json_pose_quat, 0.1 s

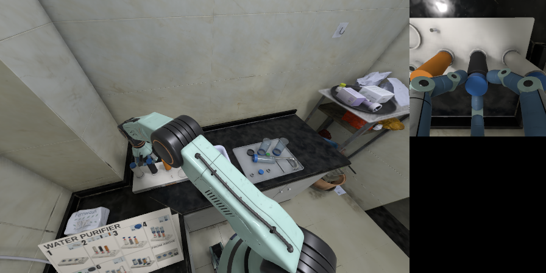R 528 377 172, 0 0 -100, 51 86 0, 32, tips 0 -25 146, 21 11 146, -21 12 145. Base. Head -16 48. Camera 46 189 827, 65 -18 -74, -27 -96 0
{"arm": {"position": [0.528, 0.377, 0.172], "rotation": [0.001, -0.262, -0.965, 0.001], "gripper": 0.032, "thumb": [0.000, -0.025, 0.146], "index": [0.021, 0.011, 0.146], "middle": [-0.021, 0.012, 0.145]}, "base": [0.000, 0.000, 0.000], "head": [-0.274, 0.832]}

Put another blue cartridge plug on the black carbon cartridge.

{"arm": {"gripper": 0.034, "thumb": [0.000, -0.026, 0.146]}}
